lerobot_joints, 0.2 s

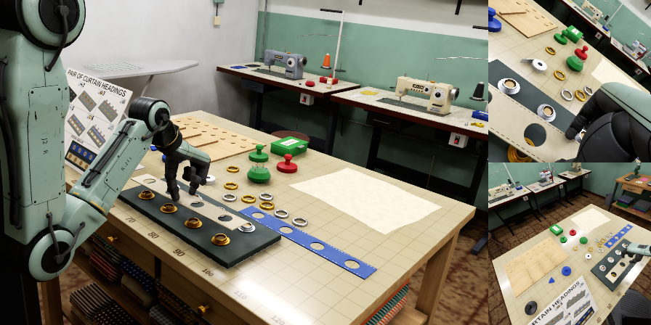R joints -71 -11 141 -6 -93 9, 204 351 91, -2 1 -100, 51 86 0, 21, tips 19 29 149, 20 82 151, 8 54 75, -13 52 68. Torso joints 704. Base. Camera 540 -622 595, -18 91 -37, 97 22 7
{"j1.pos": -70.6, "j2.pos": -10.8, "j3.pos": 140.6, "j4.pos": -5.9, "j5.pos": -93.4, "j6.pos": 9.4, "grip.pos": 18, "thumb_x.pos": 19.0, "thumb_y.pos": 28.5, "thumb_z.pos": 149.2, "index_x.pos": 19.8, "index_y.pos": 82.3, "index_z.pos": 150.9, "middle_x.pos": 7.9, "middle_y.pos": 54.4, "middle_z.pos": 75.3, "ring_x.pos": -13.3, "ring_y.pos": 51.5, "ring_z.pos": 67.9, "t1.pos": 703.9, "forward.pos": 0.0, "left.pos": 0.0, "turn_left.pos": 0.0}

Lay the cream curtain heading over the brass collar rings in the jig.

{"j1.pos": -68.7, "j2.pos": -13.9, "j3.pos": 139.6, "j4.pos": -3.1, "j5.pos": -89.1, "j6.pos": 9.5, "grip.pos": 5, "thumb_x.pos": 22.3, "thumb_y.pos": 58.9, "thumb_z.pos": 140.3, "index_x.pos": 24.3, "index_y.pos": 53.4, "index_z.pos": 141.7, "middle_x.pos": 7.9, "middle_y.pos": 54.5, "middle_z.pos": 75.2, "ring_x.pos": -13.3, "ring_y.pos": 51.6, "ring_z.pos": 67.9, "t1.pos": 703.9, "forward.pos": -0.1, "left.pos": 0.0, "turn_left.pos": 0.0}
